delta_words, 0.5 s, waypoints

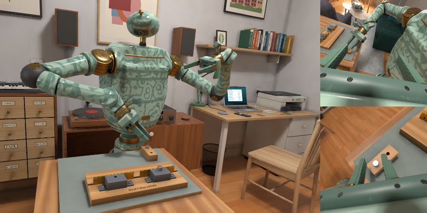R -32 318 868, 73 67 -10, -13 0 -99, 34. L 160 44 1091, -86 33 -40, -45 -10 89, 110. Camera 403, 2 21 98, 100 -8 0

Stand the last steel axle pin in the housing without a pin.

R right 7 down 29 near 2 tipaway 0 L right 0
